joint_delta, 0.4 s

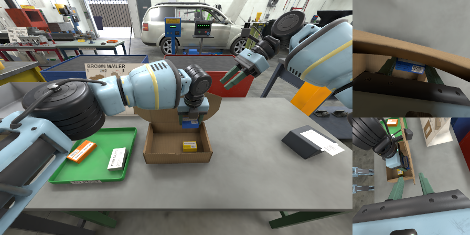R joints 124 33 -68 59 117 -93 -59, 634 -189 276, -2 64 -76, 100 2 0, 40. L joints 126 -2 -94 64 89 -84 69, 588 -61 118, 17 0 -99, 3 -100 1, 69. Torso joints 363. Base. Head 0 41. Camera 214 0 472, 75 0 -66, 0 -100 0

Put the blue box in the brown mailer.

R500500500499500500500500 L467500488500475524503496 B500500500
